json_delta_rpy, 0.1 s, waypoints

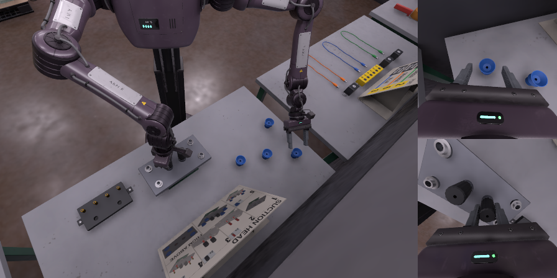R 511 -17 133, 0 0 -100, 95 -31 0, 33. L 458 577 73, 76 8 -65, 10 -99 0, 68. Base. Camera 843 54 923, -47 12 -88, 13 99 6

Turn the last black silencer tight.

{"right": {"position": {"x": -0.6, "y": 0.2, "z": 0.4}, "rotation": {"roll": -0.1, "pitch": 0.0, "yaw": -48.3}, "grip": 0.25}, "left": {"position": {"x": -0.7, "y": 0.3, "z": 0.2}, "rotation": {"roll": 0.0, "pitch": 0.2, "yaw": -0.3}}, "base": {"forward": 0.2, "left": 0.1, "turn_left": 0.0}}
